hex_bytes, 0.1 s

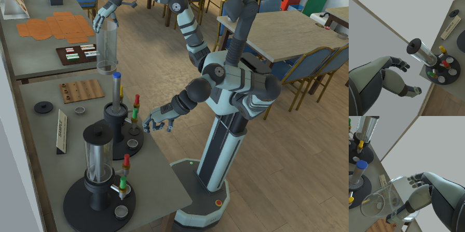R -218 619 1240, 0 100 1, -70 1 -71, 81, tips 14 -18 100, 18 92 103, 3 90 105, -11 87 103. L 50 653 657, 1 100 1, 99 -1 12, 55, tips 13 -5 104, 20 -73 105, 6 -73 106, -8 -34 55. Base. Camera 1939, 10 66 74, 99 -16 0

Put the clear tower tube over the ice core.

8B48407137F88177B60018008008008057F27FF8008008008008008008008008008008008004F9800800800800800800800800800800800800800800800
